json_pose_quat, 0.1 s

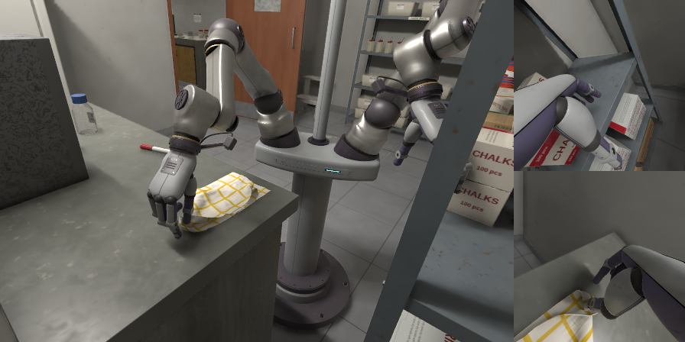R 699 -203 879, 0 0 -100, 100 -5 0, 9, tips 16 29 137, 24 73 138, 6 36 97, -11 29 82. L 500 252 989, 0 0 -100, -85 -52 0, 106, tips 17 12 136, 28 -115 137, 5 -116 138, -18 -116 134. Camera 1105 83 1272, -84 -26 -48, -31 95 3
{"right": {"position": [0.699, -0.203, 0.879], "rotation": [0.001, -0.725, -0.689, 0.001], "gripper": 0.009, "thumb": [0.016, 0.029, 0.137], "index": [0.024, 0.073, 0.138], "middle": [0.006, 0.036, 0.097], "ring": [-0.011, 0.029, 0.082]}, "left": {"position": [0.500, 0.252, 0.989], "rotation": [0.000, -0.873, 0.489, -0.001], "gripper": 0.106, "thumb": [0.017, 0.012, 0.136], "index": [0.028, -0.115, 0.137], "middle": [0.005, -0.116, 0.138], "ring": [-0.018, -0.116, 0.134]}}

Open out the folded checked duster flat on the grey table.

{"right": {"position": [0.700, -0.202, 0.889], "gripper": 0.014, "thumb": [0.016, 0.026, 0.137], "index": [0.025, 0.076, 0.139], "middle": [0.005, 0.037, 0.099], "ring": [-0.011, 0.031, 0.089]}}
